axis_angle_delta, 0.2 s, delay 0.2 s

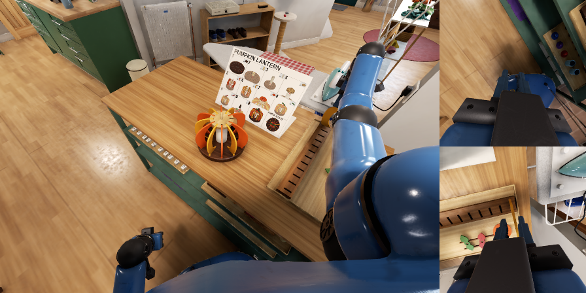R 557 -716 1033, 6 -10 -99, 55 -83 11, 25. L 322 173 768, 37 -7 -93, -18 -98 0, 22. Base. Camera 101 -22 1561, 57 -18 -80, -30 -95 0

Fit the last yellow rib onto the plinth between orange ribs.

right position: 0.0 0.0 -0.5; rotation: -0.42 0.18 -0.89 0.1
left position: 0.0 0.0 0.0
base: 0.0 0.0 0.0
